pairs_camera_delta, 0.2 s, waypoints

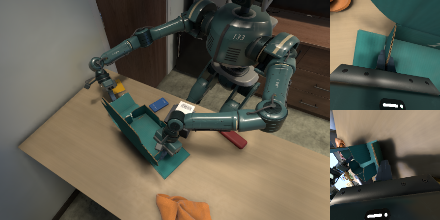R -253 -35 881, 38 89 26, -48 -5 88, 0. L -17 198 740, -29 76 58, -68 -59 44, 3. Base. Camera 734, -1 -59 -81

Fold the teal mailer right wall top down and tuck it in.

R: position x=+6 y=+14 z=+2 rotation rx=-1.2 ry=+0.9 rz=-0.8 | L: position x=+1 y=+12 z=+18 rotation rx=+0.8 ry=+0.5 rz=-0.3 grip=-3 | base forward=+0 left=+0 turn_left=-0.1
